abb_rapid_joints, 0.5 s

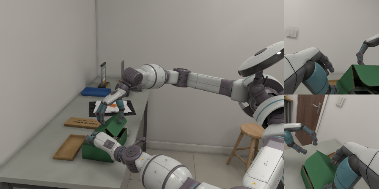R joints 127 33 -80 92 76 -61 34, 862 25 170, -1 16 -99, 87 49 7, 68, tips 21 14 153, 30 102 155, 6 102 155. L joints 98 61 -68 104 12 -10 101, 879 196 128, 46 -70 -54, -80 -7 -59, 43, tips 21 -27 153, 30 -90 155, 6 -89 154. Torso joints 280. Base. Camera 555 1343 764, 11 -94 -32, -99 -13 3
T_ROB_R: MoveAbsJ [126.6,32.6,-79.8,91.5,76.2,-61.3,34.3], vmax, fine, tool0;
T_ROB_R: g_MoveTo 67.8;
T_ROB_R: Set_thumb [21.5,13.7,153.3];
T_ROB_R: Set_index [29.7,102.0,154.6];
T_ROB_R: Set_middle [5.7,101.8,154.7];
T_ROB_L: MoveAbsJ [97.7,61.5,-68.1,104.0,12.0,-9.5,101.5], vmax, fine, tool0;
T_ROB_L: g_MoveTo 42.9;
T_ROB_L: Set_thumb [21.2,-26.7,153.0];
T_ROB_L: Set_index [30.0,-90.5,154.6];
T_ROB_L: Set_middle [5.9,-89.4,154.4];
Set_torso [280.3];
Set_base [0.0,0.0,0.0];

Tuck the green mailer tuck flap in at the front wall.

T_ROB_R: MoveAbsJ [126.2,33.1,-79.7,92.3,75.1,-60.2,34.9], vmax, fine, tool0;
T_ROB_R: g_MoveTo 65.2;
T_ROB_R: Set_thumb [21.4,15.3,153.3];
T_ROB_R: Set_index [29.7,101.6,154.6];
T_ROB_R: Set_middle [5.7,101.6,154.6];
T_ROB_L: MoveAbsJ [123.2,59.9,-97.7,96.8,20.1,1.2,96.4], vmax, fine, tool0;
T_ROB_L: g_MoveTo 57.4;
T_ROB_L: Set_thumb [21.2,-18.7,153.0];
T_ROB_L: Set_index [30.0,-96.8,154.6];
T_ROB_L: Set_middle [5.9,-97.1,154.4];
Set_base [0.1,-0.1,0.0];
